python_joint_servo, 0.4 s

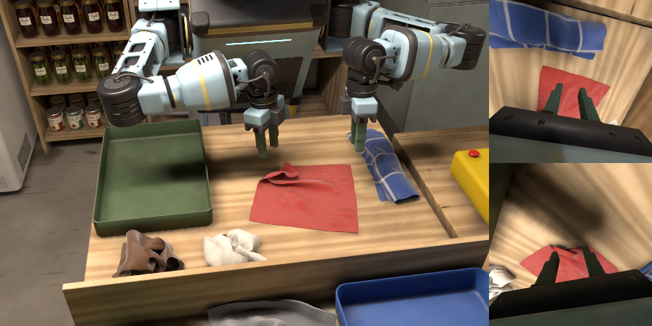R joints 116 20 -82 118 84 -94 48, 401 -13 78, 10 9 -99, -77 64 -2, 45. L joints 121 46 -79 120 87 -97 -21, 467 186 119, 17 0 -98, 98 -9 17, 30. Torso joints 369. Base. Camera 1396 -199 832, -78 10 -62, 14 99 -1
right.servo_j([2.026, 0.344, -1.427, 2.063, 1.464, -1.634, 0.830])
right.gripper.move(0.045)
left.servo_j([2.113, 0.800, -1.386, 2.097, 1.517, -1.689, -0.374])
left.gripper.move(0.030)
torso.move(0.369)
base.move(0.000, 0.000, 0.000)

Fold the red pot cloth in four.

right.servo_j([2.032, 0.372, -1.426, 1.880, 1.501, -1.649, 0.486])
right.gripper.move(0.034)
left.servo_j([2.093, 0.668, -1.422, 1.809, 1.518, -1.671, -0.615])
left.gripper.move(0.033)
